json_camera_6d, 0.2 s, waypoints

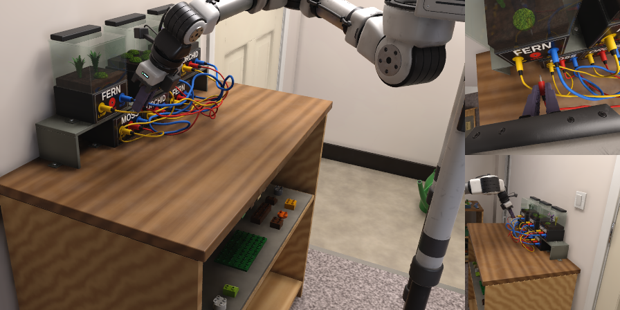R -207 -113 1114, -50 66 56, 41 -39 82, 12. Camera 525, 5 -90 -44
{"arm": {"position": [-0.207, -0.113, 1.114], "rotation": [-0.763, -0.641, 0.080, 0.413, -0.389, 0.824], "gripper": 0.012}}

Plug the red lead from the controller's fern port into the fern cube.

{"arm": {"position": [-0.220, -0.115, 1.118], "rotation": [-0.763, -0.642, 0.081, 0.414, -0.388, 0.823], "gripper": 0.000}}
